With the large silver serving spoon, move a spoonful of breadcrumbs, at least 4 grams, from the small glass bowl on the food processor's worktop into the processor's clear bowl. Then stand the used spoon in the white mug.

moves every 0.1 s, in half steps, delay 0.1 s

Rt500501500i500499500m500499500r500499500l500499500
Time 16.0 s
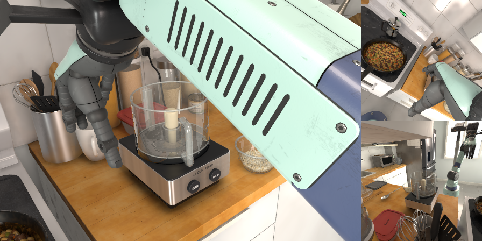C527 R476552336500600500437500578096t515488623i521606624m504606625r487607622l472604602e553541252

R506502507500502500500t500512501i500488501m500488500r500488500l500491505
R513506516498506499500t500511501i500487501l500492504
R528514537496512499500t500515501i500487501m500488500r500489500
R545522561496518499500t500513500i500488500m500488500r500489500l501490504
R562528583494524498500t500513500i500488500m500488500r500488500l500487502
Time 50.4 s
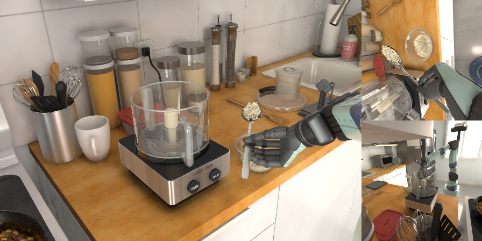C527 R541601417406516530528587542000t515542624i520554625m505552625r488550620l472550609e556532303

R488394482497458503500
R478402485495456502500
R467410485493456502500
R456418487493454502500e531508536
R447426488494452500500
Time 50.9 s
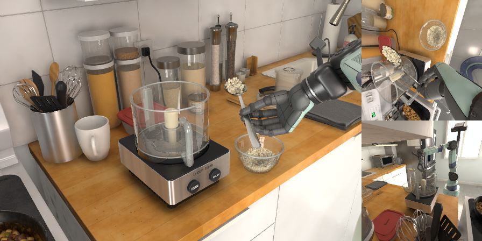C527 R537580411401515499514589544000t515542624i520554625m505552625r488550620l472550609e558533305

R443444492494450500500
R444460495494452498500
R451478500495456491500
R460488504498462484500
R474494507503472475500
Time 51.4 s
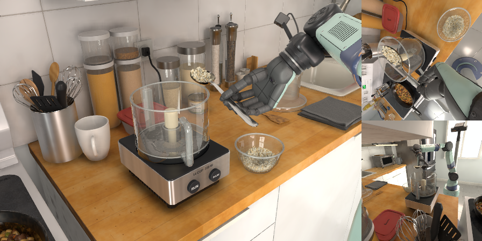C527 R526570409408518465502591542000t515542624i520554625m505552625r488550620l472550609e564536316

R488494508511478468500
R499490508515484461500
R503488508519486458500
R505486509521488459500
R505486510521486457500
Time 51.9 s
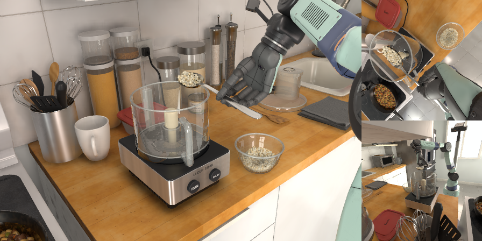C527 R524569410422543455517585551000t515542624i520554625m505552625r488550619l472550609e563537322

R505488510521486457500
R503488510523486458500
R503488508524486460500
R503488508524484460500
R503488510524484460500
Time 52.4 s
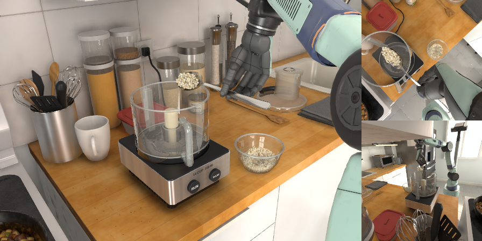C527 R526567412444571457535567566000t515542624i520554625m505552625r488550619l472550609e558536322

R501488509524484460500
R501488509526484461500
R499490508528484462500
R499490508528482462500
R499490508528482462500
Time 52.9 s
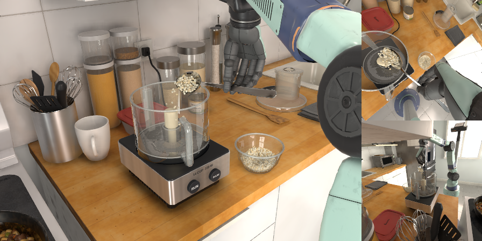C527 R527566414472591468542542581000t515542624i520554625m505552625r488550619l472550609e554535318

R499490508527482463500
R498490506529482464500
R498492506529480464500t500528486m499495497r501496498
R498492506530480467500
R498494506528480468500
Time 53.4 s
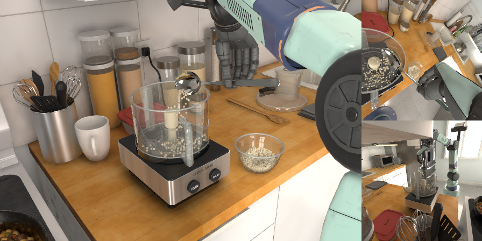C527 R528564417502599485538513592000t515541624i520553625m504552624r488550619l472550609e550533311

R498494506526482472500i498477488m500497498r500497498
R499494504521486478500
R499496504517490485500
Ri497478489m501497499
R500500500504498495500
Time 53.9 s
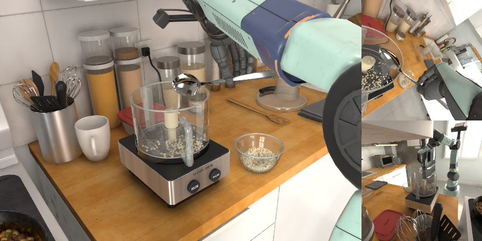C527 R529563418520598503527492596000t515541624i522553625m503552624r488551619l472551609e549532302

hold
hold
hold
R491490505501498498500i497479489m500496498l501499500
R483478510505494493500
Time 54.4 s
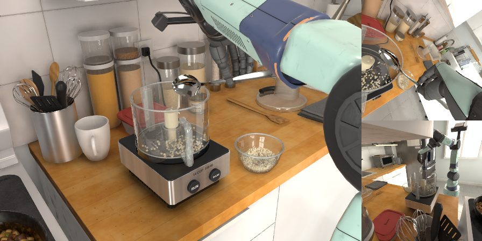C527 R529563418521598504527490596000t515541624i522553625m504553625r488551619l472551609e549532302

R463460522508488484500
R448446529513484477500
R422444534514480469500e496508559
R406448532518478466500
R388462529517478464500
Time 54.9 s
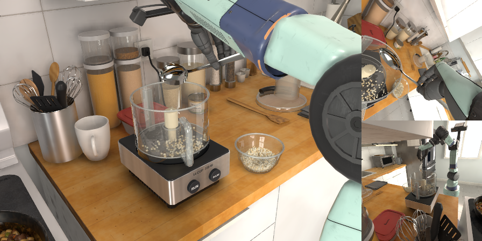C527 R519554424535593513515481597000t515541624i522553625m503552625r488551619l473550609e548533308

R379472523517476462500
R373482523515476461500
R375490524515476461500
R378502531515478461500
R386512539514478460500
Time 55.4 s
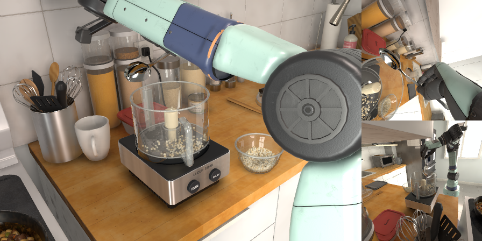C527 R495548430555578531491469595000t515541624i522553625m503552625r488551619l473550609e541536322

R393524548512480459500
R398534552511480457500i497478489m501497499l499499499
R398540557511480457500e430548563
R399544559508478458500
R400544562505476459500m500496498
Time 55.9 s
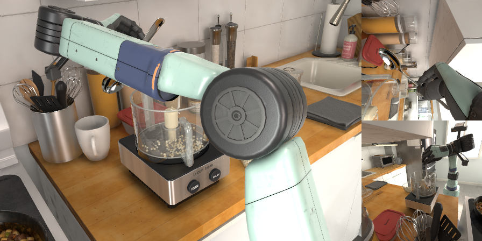C527 R473553441570555546467468589000t515541624i522553625m504553625r488551619l472550609e526544336

R400546562504476458500
R400548562504474458500
R400550562501474460500
R406548560499474463500
R413544556498476467500t500529485m501497498l502499500
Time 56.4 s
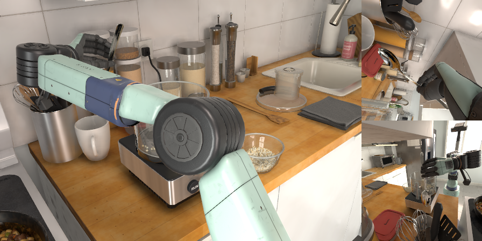C527 R450563456574530560442482580000t515541624i522552625m503552625r488551619l471550609e507561348

R433534545499480474500
R453524531500486483500
R474512516499492491500
hold
R497502503500498500500
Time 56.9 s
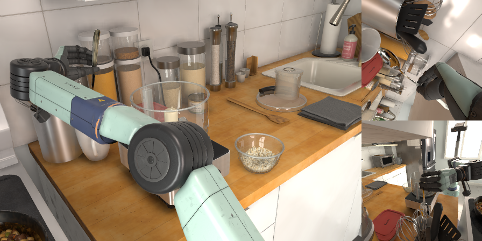C527 R440568462571521567433491574000t515541624i522553625m504553624r488551619l473550609e499570352

hold
hold
R503508499
R501518498503498499500e513494505
R501536498504496500500
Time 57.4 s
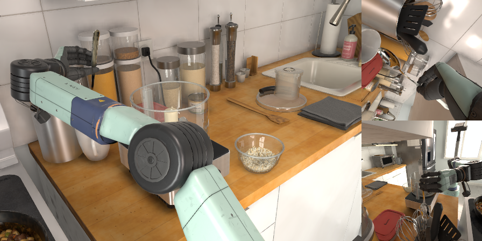C527 R440569463570522568433490573000t515541624i522553625m504553624r488551619l473550609e499570352

R499552497506496500500
R499568497506494500500
R499576497509494499500
R501580498509494499500
R500578496509494499500
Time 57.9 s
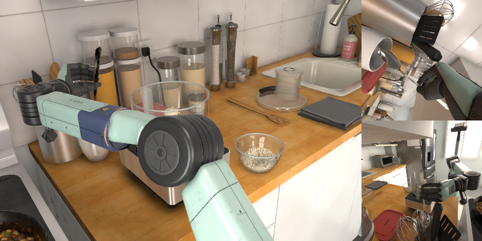C527 R439582462568517572430486570000t515541624i522552625m504553624r488551619l473550609e503566352

R501570496506494500500e507500505
R502562494506496502500e506502507
R504552495505498504500
R504546495505500504500
R506540496504500506500
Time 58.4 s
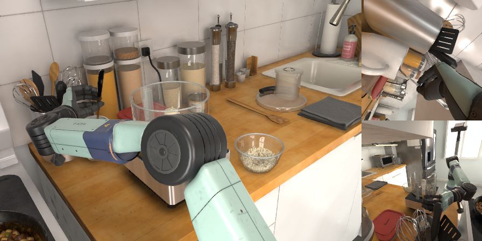C527 R440594461566515574428483567000t515541624i522552625m504553624r488551619l473550609e504567353

R506538496
R506534496502500505500i497478488l500499499
R508532497503500503500
R506524496503500503500
R503518497
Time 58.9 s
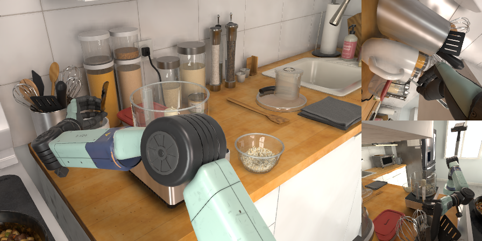C527 R441602461565515575428479567000t515541624i522552625m504552624r488551619l472550608e504567353

hold
hold
hold
hold
Rt500516494i499489495m500499499r501498499
Rt500499500i500499500m500499500r500499500l500500501
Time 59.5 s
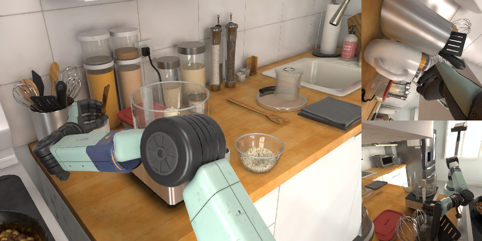C527 R441604460565515575429478566000t515540624i522552625m504552624r488551619l472550608e504567353

Rt500498500i500502500m500502500r500502500l499502500
Rt499496500i500504500m500504500r499504500l499504500
Rt499491500i501513501m500511500r499512501l499515500
Rt500482500i500519500m500516501r500515501l499520501
Rt500486500i499516500m500514501r500512501l501515501
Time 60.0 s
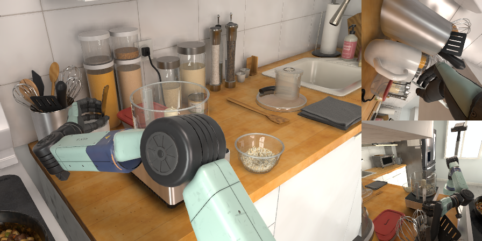C527 R441604460565515575429478566012t515533624i523560626m504560624r487559620l471558609e504567353

Ri498508500m500509501r500510501l501510500
Ri499502500m500504500r500506501l501506500
hold
Rr500502500
Rr500501500
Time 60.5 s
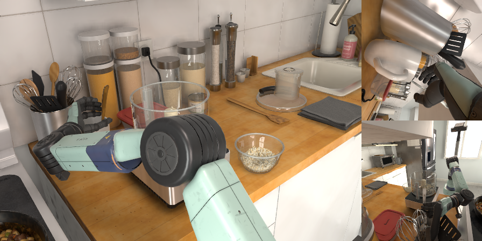C527 R441604460565515575429478566036t515521624i521572626m504572625r487572621l472574609e504567353

R499500497
R494498493
R485492483
R475486471
R463478457
R453470445
R447462438e480496479
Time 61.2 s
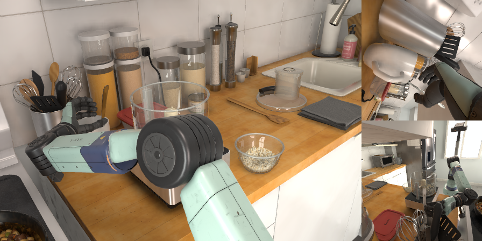C527 R438602456565515575429478566036t515521624i521572626m504572625r487572621l472574609e502567352

R442456434
R448460441
R457466451
R474480468
R487490484
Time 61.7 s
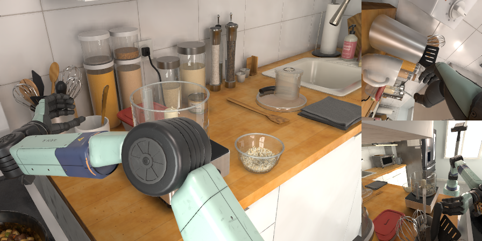C527 R427594444565515575429478566036t515521624i521572626m504572625r487572621l472574609e498566347

hold
hold
hold
hold
hold
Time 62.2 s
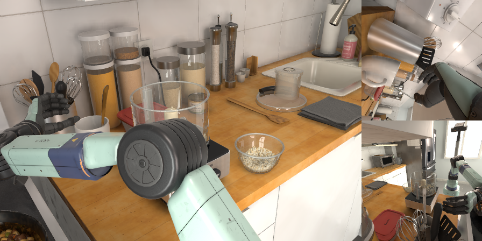C527 R425593442565515575429478567036t515521624i521572626m504572625r487572621l472574609e497566346

hold
hold
hold
hold
hold
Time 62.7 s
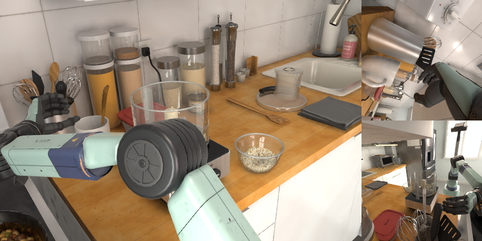C527 R425593442565515575429478566036t515521624i521572626m504572625r487572621l472574609e497566346

done
